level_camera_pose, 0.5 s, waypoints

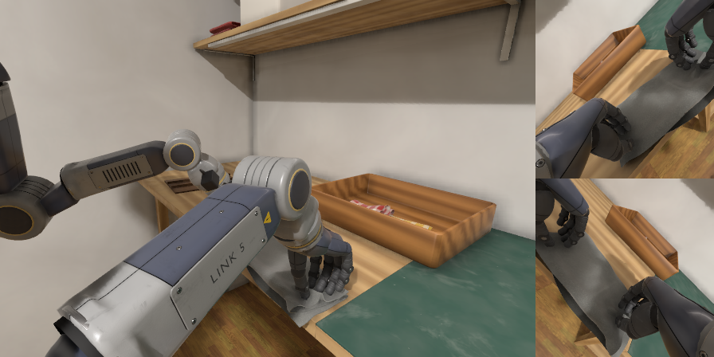R 71 293 402, 2 100 4, 64 -4 76, 12, tips 15 34 124, 21 61 125, 4 61 125, -13 62 122, -27 63 110. L -38 293 562, 4 100 1, -93 4 -37, 13, tips 15 -32 124, 21 -61 125, 4 -61 125, -13 -61 122, -27 -63 109. Base. Camera 1070, 0 27 96, 100 -1 0
R518573351502600504564496576012t500500500i500500500m500500500r500500500l500500500 L491573390504600501407504463013t500500500i500500500m500500500r500500500l500500500 B500500500

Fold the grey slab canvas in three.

R518574351502600503565496576032t500486500i500508500m500508500r500507500l500507500 L490572390504600501407504463018t500504500i500496500m500496500r500496500l500496500
